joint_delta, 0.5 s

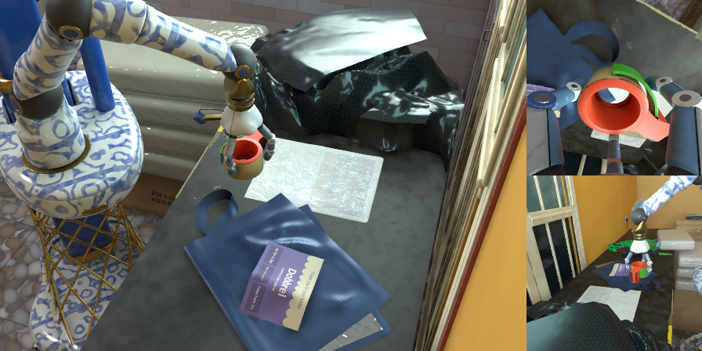R joints -23 34 46 103 -30 56 -46, 305 383 139, 0 -1 -100, -60 80 -1, 92, tips 0 -51 147, 50 28 147, -47 26 147. Torso joints 482. Camera 1258 5 1071, -65 29 -70, 43 90 -2

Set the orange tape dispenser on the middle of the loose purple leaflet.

R548568442352506560464485t500512499i482490499m518490498
